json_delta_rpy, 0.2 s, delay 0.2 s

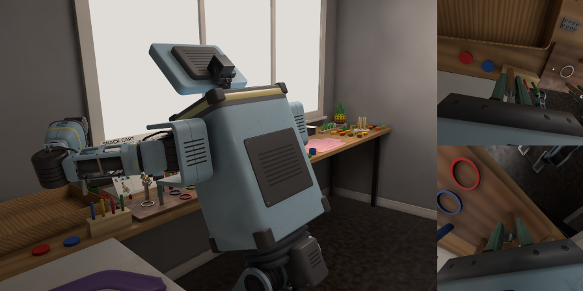R 461 54 80, -1 1 -100, -83 56 1, 27. L 522 347 200, 0 0 -100, -2 -100 0, 19. Base. Camera -692 778 584, 71 -67 -22, -69 -72 -4

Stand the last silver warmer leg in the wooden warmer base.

{"right": {"position": {"x": -0.9, "y": -0.2, "z": -0.3}, "rotation": {"roll": 0.2, "pitch": -0.3, "yaw": 23.6}}, "left": {"grip": 0.10}}
